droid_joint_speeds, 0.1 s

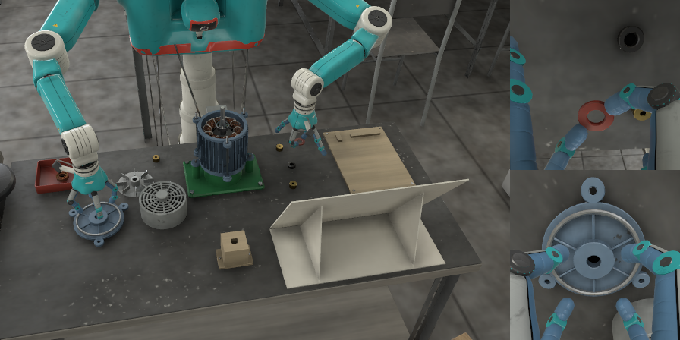R joints 67 42 -71 51 84 -75 -83, 586 -334 70, 0 0 -100, -26 96 0, 67, tips 0 -40 123, 40 0 123, 0 40 123, -40 0 123. L joints 49 58 -69 110 -113 77 15, 393 265 44, 0 -1 -100, 68 -74 0, 27, tips 0 21 111, 86 0 117, 0 -19 111, -83 0 118. Torso joints 467. Base. Camera 1606 -150 1118, -71 16 -69, 19 98 4

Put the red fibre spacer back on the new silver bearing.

[0.00, 0.00, 0.00, 0.00, 0.00, 0.00, 0.00, 0.47, 0.000, 0.000, 0.000, 0.000, 0.000, 0.000, 0.000, 0.000, 0.000, 0.000, 0.000, 0.000, 0.27, 0.26, 0.33, 0.36, 0.44, 0.39, 0.51, 0.91, 0.000, 0.000, 0.000, 0.014, 0.000, -0.004, 0.000, 0.000, 0.000, -0.007, 0.000, -0.009, 0.000, 0.000, 0.000, 0.00]
